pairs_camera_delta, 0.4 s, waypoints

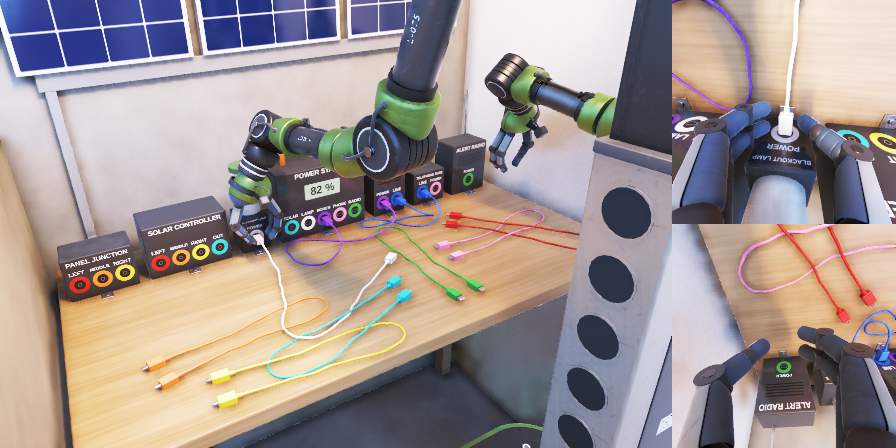R 423 -151 1268, -4 82 58, -88 24 -40, 31, tips 0 -24 145, 12 23 146, -12 23 147. L -169 22 1153, 10 84 53, -90 31 -32, 29, tips 0 24 146, 12 -23 147, -12 -22 147. Base. Camera 584, -4 -89 -45

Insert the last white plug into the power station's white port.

R: position x=+0 y=+0 z=+0 grip=+1 thumb thumb_x=+0 thumb_y=+0 thumb_z=+0 middle middle_x=+0 middle_y=+0 middle_z=+0 | L: position x=+150 y=-12 z=-37 rotation rx=+0.3 ry=+23.1 rz=+14.6 grip=+1 thumb thumb_x=+0 thumb_y=+0 thumb_z=+0 index index_x=+0 index_y=+0 index_z=+0 middle middle_x=+0 middle_y=+0 middle_z=+0 | base forward=+0 left=+0 turn_left=+0.0
